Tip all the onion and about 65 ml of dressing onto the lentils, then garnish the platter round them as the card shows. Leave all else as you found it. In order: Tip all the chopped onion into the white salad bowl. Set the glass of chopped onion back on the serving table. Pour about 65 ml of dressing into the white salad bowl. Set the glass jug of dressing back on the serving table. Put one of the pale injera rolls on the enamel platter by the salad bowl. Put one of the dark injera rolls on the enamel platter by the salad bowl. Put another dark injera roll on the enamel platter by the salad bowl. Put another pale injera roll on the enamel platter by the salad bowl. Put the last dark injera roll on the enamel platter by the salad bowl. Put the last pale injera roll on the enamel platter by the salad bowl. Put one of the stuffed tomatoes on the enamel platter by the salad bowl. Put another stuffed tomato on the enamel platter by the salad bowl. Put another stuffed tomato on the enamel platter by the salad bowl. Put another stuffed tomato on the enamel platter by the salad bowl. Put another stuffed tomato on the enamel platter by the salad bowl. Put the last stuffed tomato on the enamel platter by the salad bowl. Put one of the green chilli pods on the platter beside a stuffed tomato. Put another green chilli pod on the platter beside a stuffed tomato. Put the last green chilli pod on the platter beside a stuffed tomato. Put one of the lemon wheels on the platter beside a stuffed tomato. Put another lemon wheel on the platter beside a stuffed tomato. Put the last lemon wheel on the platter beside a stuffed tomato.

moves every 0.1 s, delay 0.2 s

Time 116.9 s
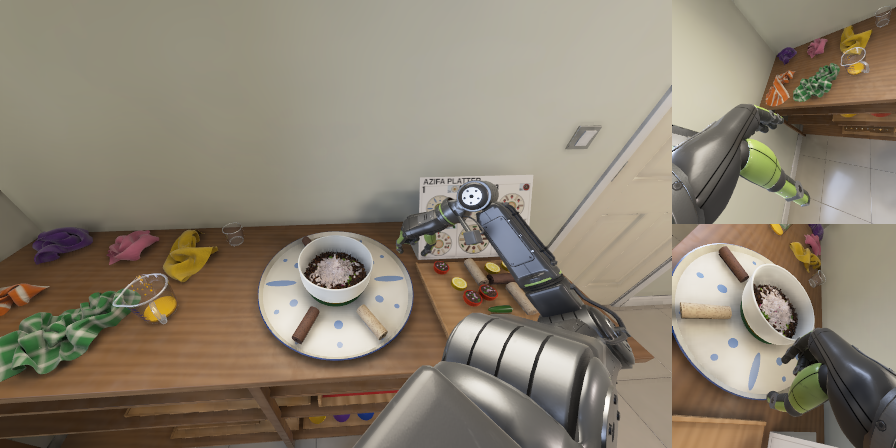C537 R561610362508598516402505519029t515516624i515577625m507543574r490540566l479539559e601594291 L370536205500600499565499424096t515512623i521394624m504394625r487393622l472396602e410532131 E460537

R552505501502495497500
R552507499502495497500
R552509497503496497500e506495492
R551510494502496497500e509491490
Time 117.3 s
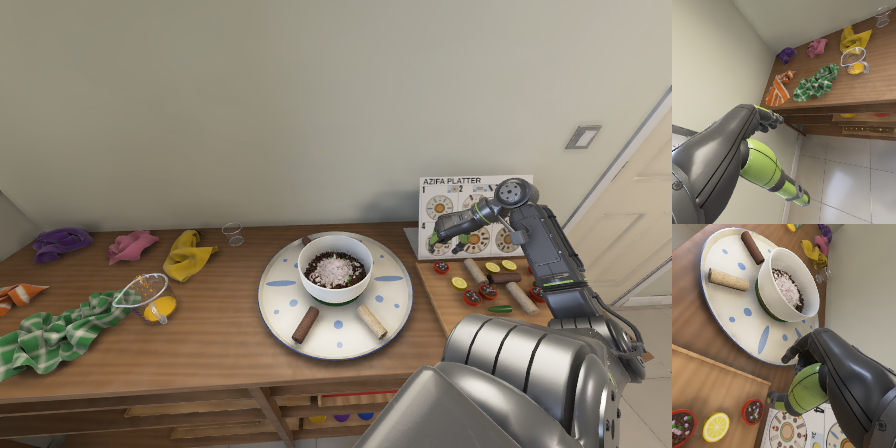C537 R581612363509598520401507512029t515516624i515577625m507543574r490540566l479539559e602594288 L370536205500600499565499424096t515512623i521394624m504394625r487393622l472396602e410532131 E460537

R550513491502496498500e508491490
R549514489502495498500
R548517485502495498500
R546519483502496498500
